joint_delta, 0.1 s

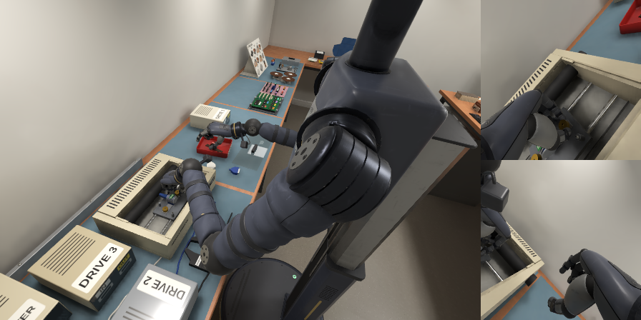R joints -15 21 -2 114 32 -26 -18, 503 -229 180, 56 10 -82, 77 31 56, 32, tips 15 15 124, 15 79 125, 6 43 74, -10 41 66, -21 39 59. L joints 24 6 -52 80 0 -61 38, 524 -28 62, 0 0 -100, -96 27 0, 7, tips 16 -31 124, 17 -60 126, 6 -45 69, -10 -42 62, -22 -41 56. Torso joints 864. Base. Camera 130 491 764, 21 -74 -63, -93 -35 10

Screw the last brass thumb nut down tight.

R501500500500500500500501t500500500m500500499r500500500l500500500 L500500500499501500499493t497482495i503518493m500500499r500500500l500500500 B500500500
